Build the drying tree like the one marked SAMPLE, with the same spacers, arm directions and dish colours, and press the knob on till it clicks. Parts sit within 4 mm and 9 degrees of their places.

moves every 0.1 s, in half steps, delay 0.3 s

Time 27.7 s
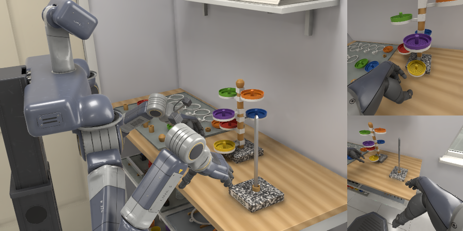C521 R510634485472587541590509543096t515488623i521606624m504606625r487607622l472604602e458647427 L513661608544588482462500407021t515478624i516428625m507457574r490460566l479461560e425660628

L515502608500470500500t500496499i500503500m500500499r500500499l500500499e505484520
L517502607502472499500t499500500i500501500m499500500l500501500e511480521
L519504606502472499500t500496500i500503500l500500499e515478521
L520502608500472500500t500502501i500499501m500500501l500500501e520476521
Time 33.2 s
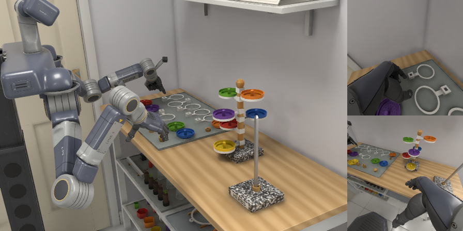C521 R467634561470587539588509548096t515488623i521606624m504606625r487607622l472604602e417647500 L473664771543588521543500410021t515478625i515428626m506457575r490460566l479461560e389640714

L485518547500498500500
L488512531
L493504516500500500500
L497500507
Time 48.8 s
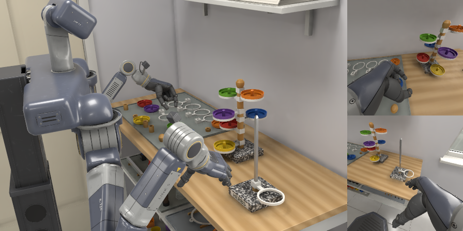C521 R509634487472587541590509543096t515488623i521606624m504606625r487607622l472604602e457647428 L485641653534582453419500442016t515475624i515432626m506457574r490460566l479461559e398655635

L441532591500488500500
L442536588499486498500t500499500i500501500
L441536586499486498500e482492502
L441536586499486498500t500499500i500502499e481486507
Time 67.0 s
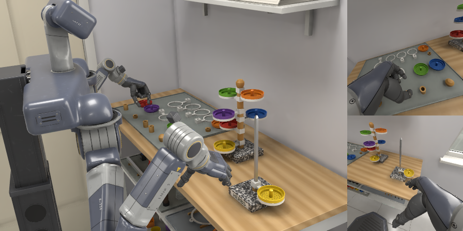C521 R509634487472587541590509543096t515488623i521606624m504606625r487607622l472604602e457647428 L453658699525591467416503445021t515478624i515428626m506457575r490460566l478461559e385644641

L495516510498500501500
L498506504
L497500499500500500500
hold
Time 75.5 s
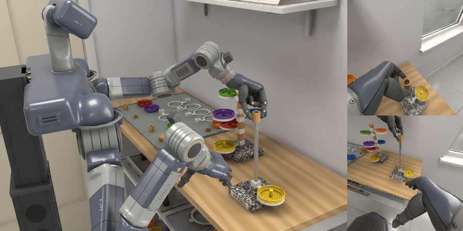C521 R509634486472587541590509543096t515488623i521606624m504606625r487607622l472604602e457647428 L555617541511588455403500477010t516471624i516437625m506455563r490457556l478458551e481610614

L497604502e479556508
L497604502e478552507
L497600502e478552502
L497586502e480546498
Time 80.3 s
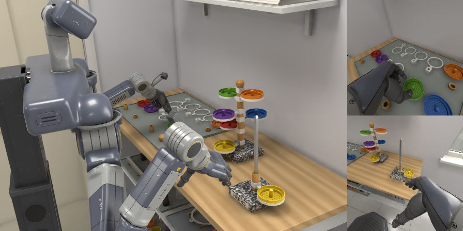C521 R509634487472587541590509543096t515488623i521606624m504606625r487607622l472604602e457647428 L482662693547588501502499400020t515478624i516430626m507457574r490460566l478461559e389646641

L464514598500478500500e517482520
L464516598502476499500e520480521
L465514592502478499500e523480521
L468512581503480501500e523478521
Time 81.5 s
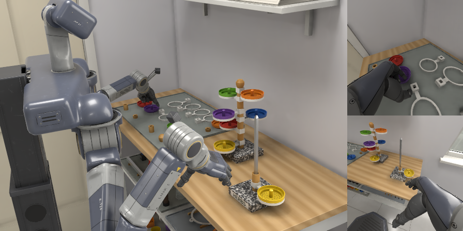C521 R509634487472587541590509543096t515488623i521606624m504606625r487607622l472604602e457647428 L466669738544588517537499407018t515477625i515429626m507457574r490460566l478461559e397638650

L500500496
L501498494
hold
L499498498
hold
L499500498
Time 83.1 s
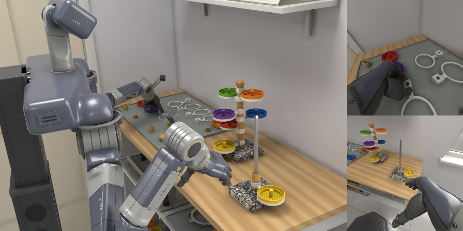C521 R509634487472587541590509543096t515488623i521606624m504606625r487607622l472604602e457647428 L471680740544588517537500407011t515471625i515435626m507457574r490460566l478461559e403640649

L499504498t501480494i503519494
L499504498m500500497r500500497l501500497
Lt501482495m500500497r500500497l501500498
L499500498m500500497l500500498
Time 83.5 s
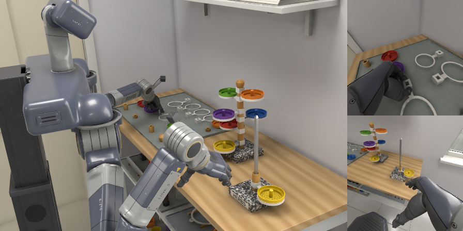C521 R509634487472587541590509543096t515488623i521606624m504606625r487607622l472604602e457647428 L471680740544588517537500407009t516470624i515436625m507456572r490460564l479461557e403640649

L499480498t500482494m500500497r500500497l500500498
L500452496e490480511
L509432473502506499500t500488497i501513496m500500497r500499497l500499498
L519432443503512501500t501493498i501509497m500500497l500499498
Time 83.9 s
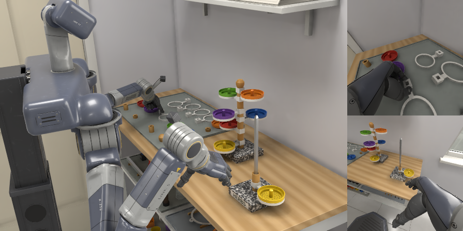C521 R509634487472587541590509543096t515488623i521606624m504606625r487607622l472604602e457647428 L471680740544588517537499407008t516470624i516436625m507456569r490460561l479461555e403640650

L529444421500516500500t501492498m500500497r500499498
L534456411500520500500t502489497i502511497m500499497r500499498l500499499e479506492
L538464406500522500500t502486496i502512496l500499499e483506492
L540464405498522501500t502484496i502514496r499499499e490506495
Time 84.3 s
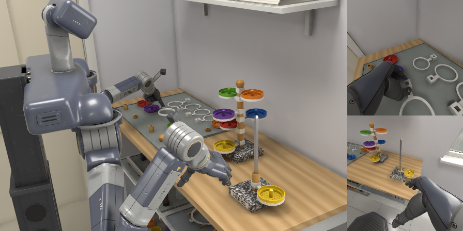C521 R509634487472587541590509543096t515488623i521606624m504606625r487607622l472604602e457647428 L474667732545588516532501405009t515471624i515436625m507456565r490459558l479460552e399639650

L537464404498522501500t502483495i502516495r499498499e495504496
L537464404499522498500t502481494i502518494e499502498
L537464404499520498500t502482494e506500501
L538464406498520501500e510496505
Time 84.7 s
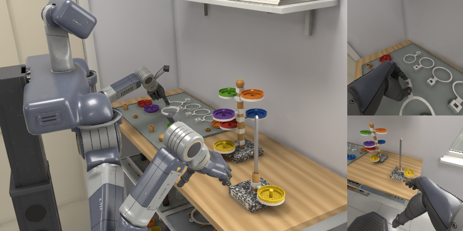C521 R509634487472587541590509543096t515488623i521606624m504606625r487607622l472604602e457647428 L483659711546588508516501401009t515470624i516436625m507455563r490458556l478459551e396640648

L540464405498522501500e517492508
L538464406500522500500e521490511
L538464406500522500500e525488513
L538462406499522498500t502485496i503516495e532486513
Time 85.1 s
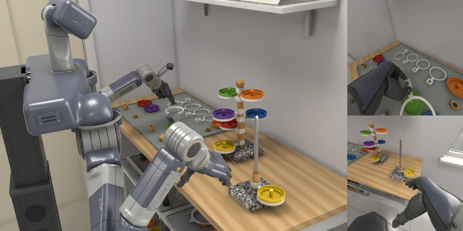C521 R509634487472587541590509543096t515488623i521606624m504606625r487607622l472604602e457647428 L491651691547588501501500400009t515470624i515436625m507455563r490457556l478459551e398639649

L536462407499522498500t501487496i502514496e536484513
L536464407498520501500t501492498i501509498l500499500e543482516
L538464406498520501500i501508498e554476516
L538464406500522500500t501492498e556474515
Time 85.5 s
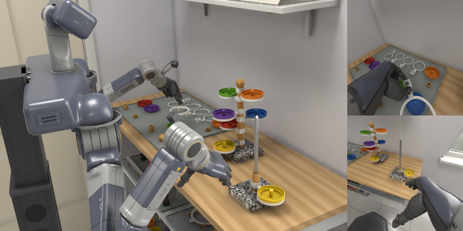C521 R509634487472587541590509543096t515488623i521606624m504606625r487607622l472604602e457647428 L500643670547588493485501401009t515470624i515436625m507455563r490457556l478459551e404636652

L536464407500522500500e558472511
L536462407499520498500e565472507
L538462406499520498500e570470503
L538464406500522500500t501491498i501510497e574468498
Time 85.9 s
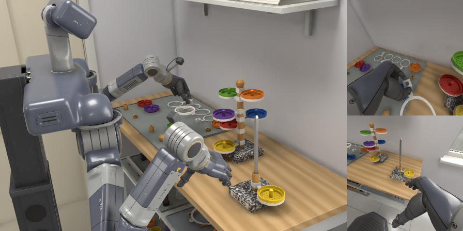C521 R509634487472587541590509543096t515488623i521606624m504606625r487607622l472604602e457647428 L508636649545588486470501405010t515470624i515436626m507455563r490457556l478458551e416631655

L537464409500522500500t501492498i501509497e576466493
L536464407500520500500e579468486
L536464407500520500500i501508498e578464482
L538462406497522499500e577462476
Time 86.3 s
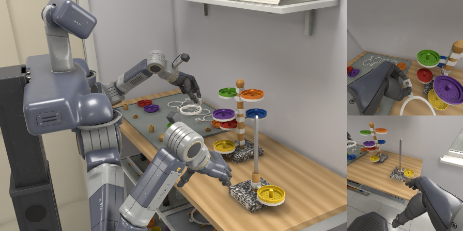C521 R509634487472587541590509543096t515488623i521606624m504606625r487607622l472604602e457647429 L517628628542588479455501411010t515471624i515436625m507455563r490457556l478458551e432624654

L536464407499522498500t501489497i501510497e574464471
L536464407500520500500t501491498i501510498e572464467
L537464409500520500500t502489497i502511497e571462458
L537462409499520498500t501491498i501509498e566466454
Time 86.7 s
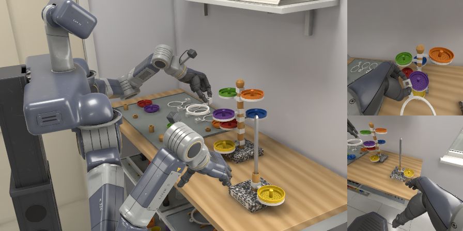C521 R509634487472587541590509543096t515488623i521606624m504606625r487607622l472604602e457647428 L525620608538588473442500419010t515471624i515436625m507455563r490457556l478458551e449616649

L536466407499520498500t501492498e563468449
L538468406500522500500e557468448
L541472406500522500500e554470443
L541476406499520498500e551474438
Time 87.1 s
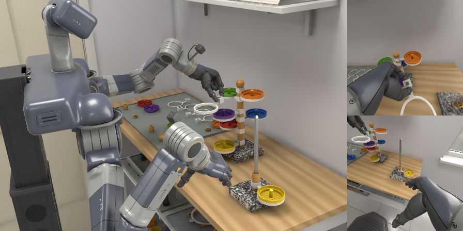C521 R509634487472587541590509543096t515488623i521606624m504606625r487607622l472604602e457647428 L534612587534588467430500428010t516471624i515436625m507455563r490457556l478458551e464608639

L542480405499520498500t501490497i502510497e547476435
L543482407499520498500
L543488407499518498500t501489497i502511497
L544492411499518498500t501487496i502513496
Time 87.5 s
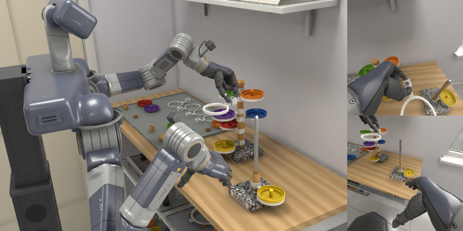C521 R509634487472587541590509543096t515488623i521606624m504606625r487607622l472604602e457647428 L543607566528589463420500440010t516471624i515436626m507455563r490457556l478458551e475601626

L534494429499514498500t501485496i502515496e523484443
L523498453499510498500t501483495i502516494
L511498476t502485496i502515495
L502498492500502500500t501491498i501509497
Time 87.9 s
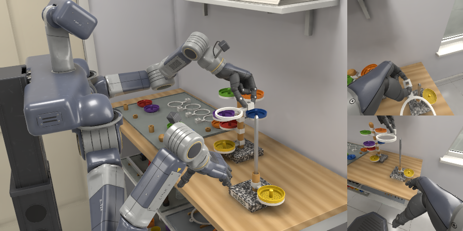C521 R509634486472587541590509543096t515488623i521606624m504606625r487607622l472604602e457647428 L553605545522588459412500452009t516470624i516437625m507455563r490457556l478458551e482598611

L500498500t501492498i501507498
L498498501499500498500
Li501508498
hold
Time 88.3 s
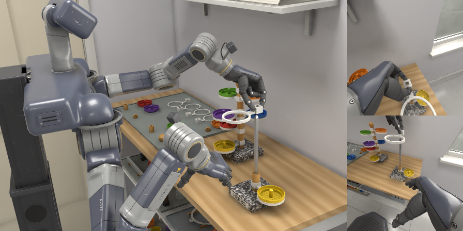C521 R509634487472587541590509543096t515488623i521606624m504606625r487607622l472604602e457647429 L556605540520589458410500455010t515471624i515437625m507455563r490457556l478458551e483597608

hold
hold
L495500503
L494500506
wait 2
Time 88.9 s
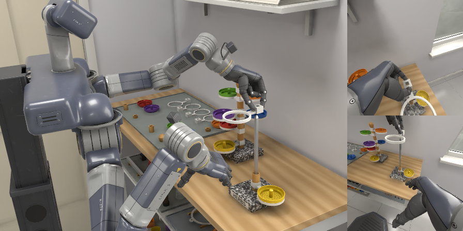C521 R509634486472587541590509543096t515488623i521606624m504606625r487607622l472604602e457647429 L556605540521588458411500455010t515471624i515436625m507455563r490457556l478458551e483597609

hold
L496514500
L494530501
L495538503
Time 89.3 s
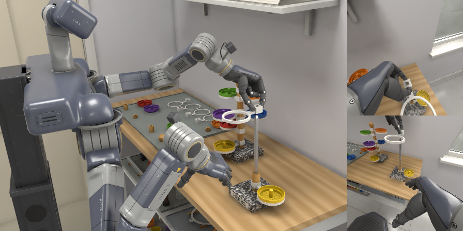C521 R509634487472587541590509543096t515488623i521606624m504606625r487607622l472604602e457647429 L556605541521588458411500455010t515471624i515436625m507455563r490457556l478458551e483598609

L497544502
L497566502e494534513
L497588502
L497600502
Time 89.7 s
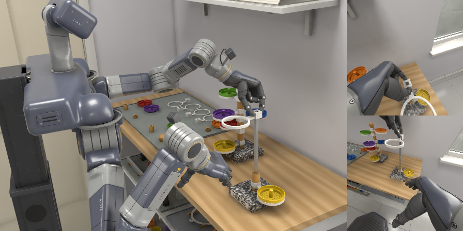C521 R509634486472587541590509543096t515488623i521606624m504606625r487607622l472604602e457647429 L555611541521588458411500455010t516471624i515436625m507455563r490457556l478458551e483603611

L497606502
L497606502e485556510
L497604502e484550508
L497590502t500489497i502510497e485544502
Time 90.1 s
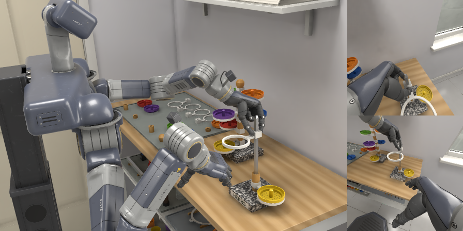C521 R509634486472587541590509543096t515488623i521606624m504606625r487607622l472604602e457647428 L555631541521588458411500455010t516471624i515436625m507455563r490457556l478458551e480615613

L497572502t500490498i501509498e488534500
L497548502e492524498
L497530502t500492498i501508498
L497514502
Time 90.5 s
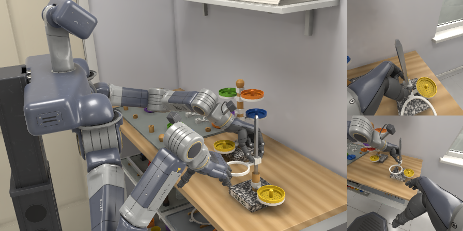C521 R509634486472587541590509543096t515488623i521606624m504606625r487607622l472604602e457647428 L555652541521588458411500455010t516471624i515436625m507455563r490457556l478458551e477625615

hold
Lt500490497i502511497
Lt500488497i502513496
Lt499490498i501510497
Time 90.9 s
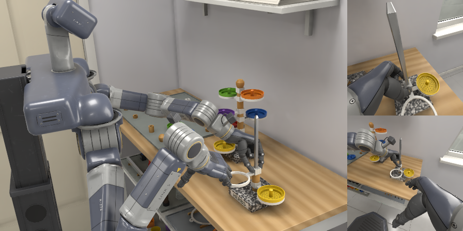C521 R509634486472587541590508543096t515488623i521606624m504606625r487607622l472604602e457647429 L555658541522588458411500455010t516471624i515436626m507455563r490457556l478458551e476627615

Lt500497499i500503499
L498500501t500501500i500499500
L499498503t500502500i500498500
L496494505t500503500i500496500
L486480523t500504500i500495500
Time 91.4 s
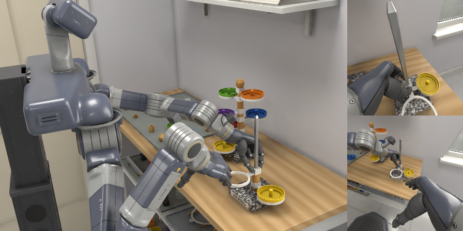C521 R509634486472587541590509543096t515488623i521606624m504606625r487607622l472604602e457647429 L555658541521588458411500455010t517471624i515436625m507455563r490457556l478458551e476627615

L474466545t499504500m500501503r500502502l500501502
L457458564500498500500t499504500i500497500m500501506r500501504e472492557
L442458576500494500500t499502500m500500506r500503504l501502505e461496566
L430462581500492500500m499500506r500501506l501501503e452500567
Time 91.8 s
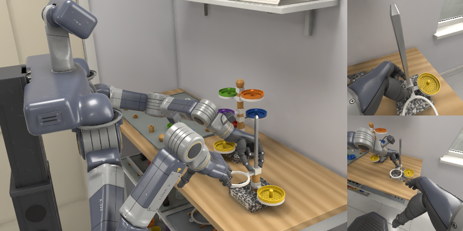C521 R509634486472587541590509543096t515488623i521606624m504606625r487607622l472604602e457647429 L554655544521588458411500455017t517475624i515431625m507455563r490457556l478458551e474627619

L426468581500492500500t499499500i500501500m499500506r500501503l501502505e446504564
L425472580501490502500i500501500m500500502r500500502e440506563
L423472581501490502500m500500503r500500504l501501503e438504555
L423472581501490502500t500499500r500500502e431504555
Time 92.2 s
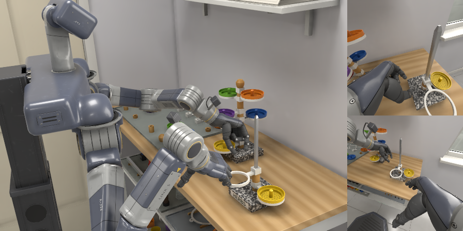C521 R509634487472587541590509543096t515488623i521606624m504606625r487607622l472604602e457647428 L541647560524588459413501451020t516478624i515429625m506456570r490460562l478460556e463627634

L424474582498490501500i500501500r500500502e422504553
L427472583498490501500t500495499i500505499m500500499e419504548
L428474585501492502500t500499500i500502500m500500501r500500501e415504541
L438480590501492502500t500495499i500505499m500500499e406506535
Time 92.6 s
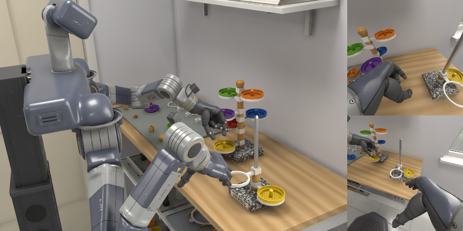C521 R509634487472587541590509543096t515488623i521606624m504606625r487607622l472604602e457647428 L525641578527588461417501444018t515476624i515430625m506457574r490460565l479461559e448628646

L451484599501492502500t500502500i500499500m500500501e400510529
L468492604t500496499i500504499m500500499e402516516
L485502608500498500500t500502501i500498501m500500501e412518505
L507510609t500496500i500503500m500500499r500500499e433516499
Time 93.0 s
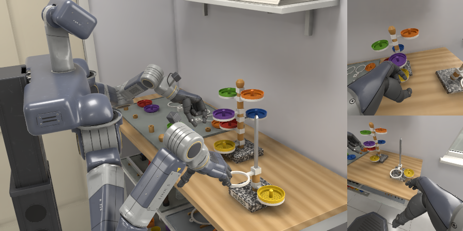C521 R509634487472587541590509543096t515488623i521606624m504606625r487607622l472604602e457647428 L511636597529588463421500439013t515473624i515434625m506457574r490460566l479461559e428630653

L522518607t500502501i500498501m500500501r500500501e457514496
L533524602t500501500i499500500r500500501e479510497
L540530598t500501500e498504497
L545534595500496500500e508504497
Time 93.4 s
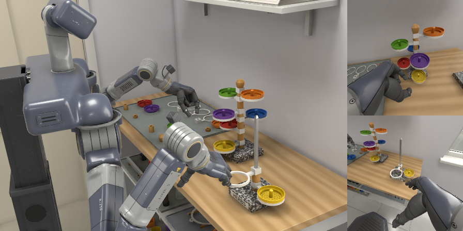C521 R509634487472587541590509543096t515488623i521606624m504606625r487607622l472604602e457647428 L510638621529588463422500438011t515472624i516434625m506457573r490460566l479461559e413633654

L548540588500494500500t500499500i500502500e520504497
L552544583502492499500i500501500e528504496
L555548581502490499500e536502497
L556550576502488499500i500501500e542502495
